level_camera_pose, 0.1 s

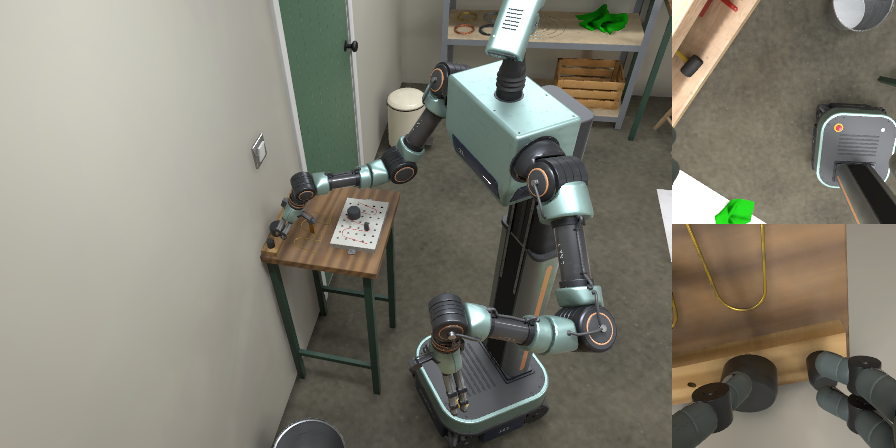R -293 1284 1306, -38 91 16, -44 -3 -90, 39, tips 0 -29 145, 12 27 147, -12 28 146. L 133 1105 614, 0 100 0, -34 0 94, 126, tips 0 75 145, 12 -74 147, -12 -74 147. Base. Camera 1376, -7 70 71, 100 9 0
R427821577462591516456497410039t500500500i500500500m500500500 L533776403500600500466500594126t500500500i500500500m500500500 B500500500

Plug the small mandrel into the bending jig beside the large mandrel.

R415821575462591519451498413039
